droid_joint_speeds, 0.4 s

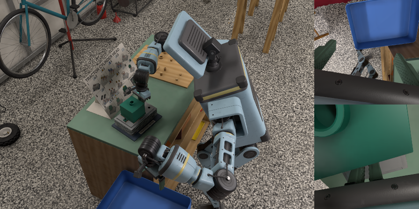R joints 117 29 -97 105 88 -77 31, 482 -79 100, 8 9 -99, 71 -70 -1, 9. L joints 96 87 -46 107 97 -114 65, 374 512 258, 0 0 -100, 70 -72 0, 110. Torso joints 426. Base. Camera 277 1221 1399, 6 -71 -70, -100 -5 -4

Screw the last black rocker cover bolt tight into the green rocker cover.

[-0.01, 0.01, 0.01, 0.02, -0.01, 0.01, 0.98, 0.78, 0.00, 0.00, 0.00, 0.00, 0.00, 0.00, 0.00, 0.00, 0.000, 0.000, 0.000, 0.000]
